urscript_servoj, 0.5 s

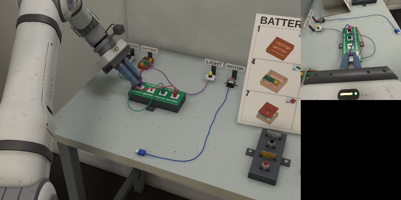R joints 1 53 76 -43 77 -47, 648 -159 55, -29 -66 -70, -91 41 0, 13. Torso joints 435. Camera -281 -212 680, 80 1 -60, 0 -100 -1
servoj([0.0200, 0.9269, 1.3274, -0.7456, 1.3456, -0.8222])
rq_move(225)
set_torso([0.435])

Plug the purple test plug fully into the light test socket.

servoj([0.0223, 0.9589, 1.3203, -0.7467, 1.3271, -0.8094])
rq_move(239)
